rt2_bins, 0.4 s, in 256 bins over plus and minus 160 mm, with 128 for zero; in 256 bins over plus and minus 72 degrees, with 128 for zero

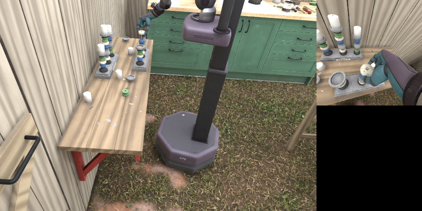R 450 -68 1026, 11 39 -91, 96 -29 0, 26, tips 15 18 124, 15 73 125, 6 45 63, -10 43 56, -22 42 51. Base. Camera -2 1367 1625, 16 -75 -64, -97 -25 6

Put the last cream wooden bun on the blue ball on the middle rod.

0 128 128 107 128 128 128 224 127 119 130 127 137 130 128 128 128 128 128 128 128 128 128 128 128 128
